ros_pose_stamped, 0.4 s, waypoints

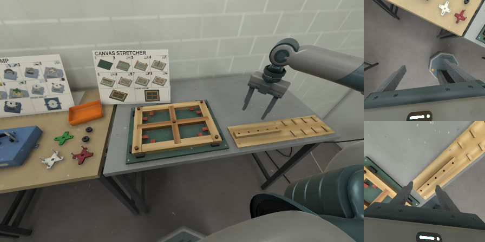R 428 -534 123, 1 1 -100, -92 -39 -1, 77. L 340 432 302, 0 -1 -100, 28 -96 0, 128. Base. Head -25 46. Camera 126 -34 564, 63 -29 -72, -42 -91 0
right_pose: {position: {x: 0.4278, y: -0.5336, z: 0.1231}, orientation: {x: -0.834, y: 0.552, z: -0.001, w: 0.005}}
right_gripper: {position: 0.0768}
left_pose: {position: {x: 0.3401, y: 0.4324, z: 0.3022}, orientation: {x: 0.990, y: 0.141, z: -0.002, w: 0.003}}
left_gripper: {position: 0.1280}
base: {forward: 0.0000, left: 0.0000, turn_left: 0.000}
head: {pan: -0.435, tilt: 0.801}

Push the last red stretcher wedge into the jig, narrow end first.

right_pose: {position: {x: 0.3914, y: -0.6232, z: 0.1404}, orientation: {x: -0.909, y: 0.418, z: 0.000, w: 0.002}}
right_gripper: {position: 0.0813}
left_pose: {position: {x: 0.3401, y: 0.4322, z: 0.3023}, orientation: {x: 0.990, y: 0.141, z: -0.002, w: 0.002}}
